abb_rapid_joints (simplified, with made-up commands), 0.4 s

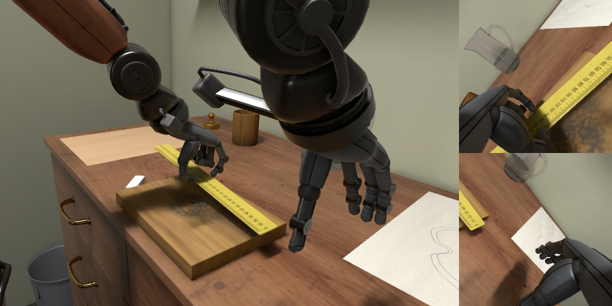R joints 45 22 22 106 -10 15 -32, 495 -379 950, 0 0 -100, 100 10 0, 81, tips 12 -11 103, 18 90 104, 3 90 105, -11 90 102. L joints -67 69 -49 100 31 9 19, 513 -94 879, 1 -5 -100, -100 -9 -1, 19, tips 14 -17 91, 15 -60 92, 6 -37 53, -8 -37 47. Torso joints 81. Camera 258 -552 1112, 53 78 -33, 84 -55 4
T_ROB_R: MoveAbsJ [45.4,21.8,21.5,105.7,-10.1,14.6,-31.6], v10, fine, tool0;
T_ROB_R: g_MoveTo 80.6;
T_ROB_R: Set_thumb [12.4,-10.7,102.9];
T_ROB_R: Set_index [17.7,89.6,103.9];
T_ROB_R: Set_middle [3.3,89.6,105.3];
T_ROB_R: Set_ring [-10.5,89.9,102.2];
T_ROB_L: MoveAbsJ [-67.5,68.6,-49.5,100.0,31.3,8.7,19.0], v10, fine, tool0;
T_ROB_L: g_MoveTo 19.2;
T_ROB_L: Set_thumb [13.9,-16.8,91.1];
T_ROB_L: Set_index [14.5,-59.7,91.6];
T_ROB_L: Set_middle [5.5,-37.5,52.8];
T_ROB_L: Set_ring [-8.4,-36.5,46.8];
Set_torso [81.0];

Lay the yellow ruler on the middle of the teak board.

T_ROB_R: MoveAbsJ [45.5,21.7,21.6,105.7,-10.1,14.5,-31.6], v10, fine, tool0;
T_ROB_R: Set_index [17.6,89.6,103.9];
T_ROB_L: MoveAbsJ [-69.2,71.7,-47.0,102.3,33.1,5.0,21.1], v150, fine, tool0;
T_ROB_L: g_MoveTo 4.0;
T_ROB_L: Set_thumb [13.5,-19.8,89.1];
T_ROB_L: Set_index [15.0,-54.7,90.0];
T_ROB_L: Set_middle [5.5,-37.5,52.7];
T_ROB_L: Set_ring [-8.3,-36.6,46.7];
